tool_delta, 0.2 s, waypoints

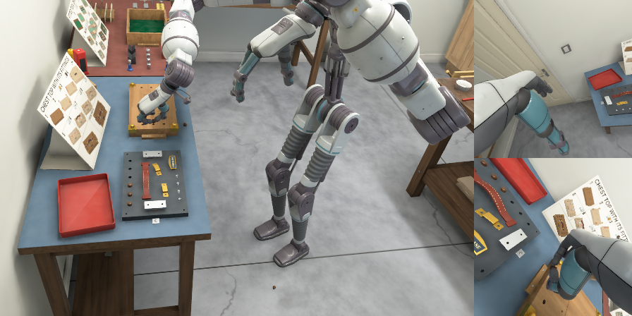R -235 1001 1388, -2 95 32, -93 10 -37, 1, tips 24 41 134, 27 71 136, 9 55 81. L 112 491 859, 0 100 0, 86 0 51, 119, tips 21 14 152, 30 -130 154, 6 -130 154. Base. Camera 1906, 6 64 77, 99 -10 0

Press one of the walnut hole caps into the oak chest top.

R487498505500519492499t500505498i501496498m500500500 L500500499500500500500 B500500500
